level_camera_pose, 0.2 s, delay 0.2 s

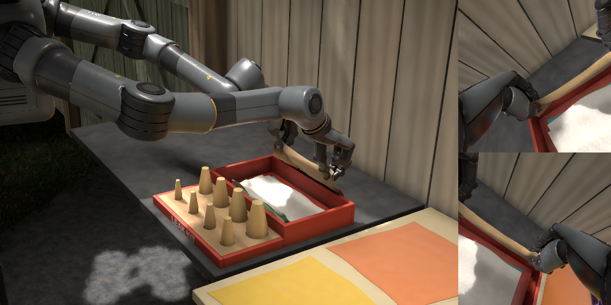R 233 612 1281, -1 100 0, 87 1 50, 0, tips 17 41 122, 24 57 124, 6 55 123, -14 43 56. L 136 610 1453, 0 100 1, -86 0 -52, 0, tips 19 -41 122, 24 -57 123, 6 -48 125, -14 -43 57. Base. Camera 722, 0 40 92, 100 0 0
R558653570499600500587501550000t500500500i500500500m500500500r500500500 L534653613500600501414500448000t500500500i500500500m500500500r500500500 B500500500

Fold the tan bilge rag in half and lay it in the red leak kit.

R552658567497600499586503550000t502513495i499491497m500494498 L528657610498600501415498448000t500487495i500503499m500509495r500501501
